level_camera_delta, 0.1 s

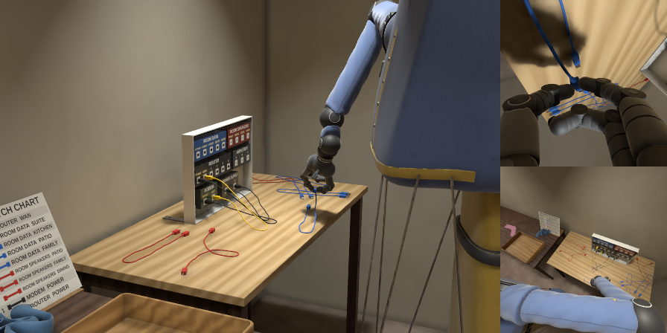R 252 652 2383, -15 77 62, -84 -43 33, 0, tips 0 -26 171, 15 2 170, -15 -25 119. Base. Camera 1573, 0 23 97, 100 0 0

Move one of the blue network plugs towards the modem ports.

R454476478501478499500t500510496i500484490m500500500 B500500500
